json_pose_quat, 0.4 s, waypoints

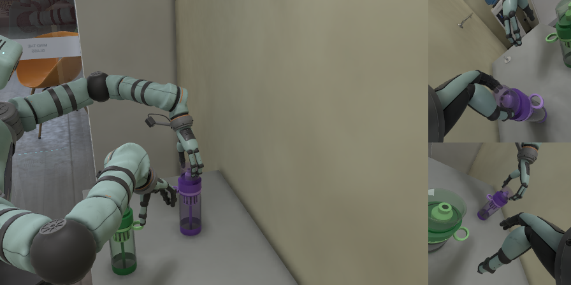R 449 -150 1006, 0 0 -100, 78 63 0, 81, tips 13 -10 103, 18 89 104, 4 90 105. L 573 20 1014, 0 0 -100, -29 96 0, 47, tips 12 -9 104, 17 -69 105, 3 -69 106. Base. Camera 302 -1028 1606, 28 86 -43, 95 -31 1
{"right": {"position": [0.449, -0.150, 1.006], "rotation": [0.001, -0.430, -0.903, -0.003], "gripper": 0.081, "thumb": [0.013, -0.010, 0.103], "index": [0.018, 0.089, 0.104], "middle": [0.004, 0.090, 0.105]}, "left": {"position": [0.573, 0.020, 1.014], "rotation": [0.001, -0.147, 0.989, 0.002], "gripper": 0.047, "thumb": [0.012, -0.009, 0.104], "index": [0.017, -0.069, 0.105], "middle": [0.003, -0.069, 0.106]}, "base": [0.000, 0.000, 0.000]}

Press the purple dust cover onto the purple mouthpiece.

{"right": {"position": [0.449, -0.149, 1.006], "thumb": [0.013, -0.011, 0.103], "middle": [0.004, 0.089, 0.105]}, "left": {"position": [0.573, 0.020, 1.008], "gripper": 0.032, "thumb": [0.015, -0.039, 0.098], "index": [0.016, -0.051, 0.102], "middle": [0.003, -0.059, 0.104]}}
